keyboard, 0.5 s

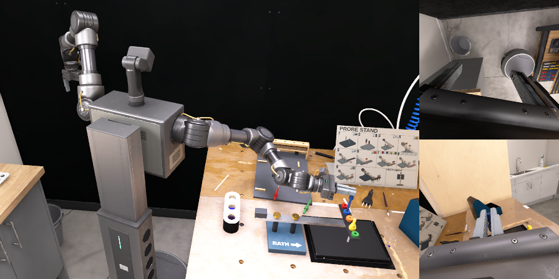R 590 853 1044, 96 3 -27, -27 0 -96, 9. L -714 738 1724, 0 100 0, 92 0 -39, 110. Base. Camera 1083, 1 51 86, 100 -2 0

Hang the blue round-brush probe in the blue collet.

R> f45 x3
